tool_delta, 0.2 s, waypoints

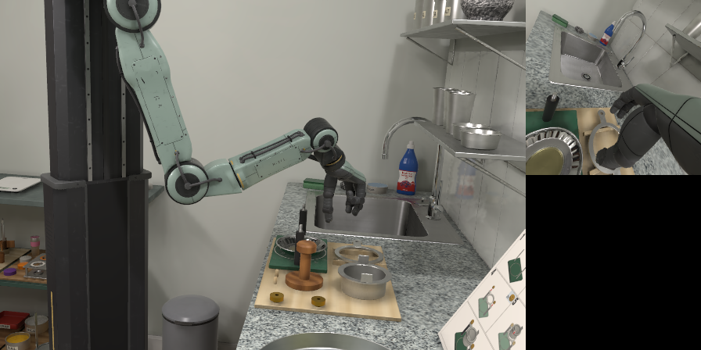R 233 416 1448, 3 100 4, 73 -5 68, 78, tips 19 8 148, 31 105 150, 8 105 149, -14 48 80. Base. Camera 1466, 1 22 98, 100 -5 0

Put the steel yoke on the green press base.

R499519513498500482501t500500500i500500500m500500500r500500500 B500500500
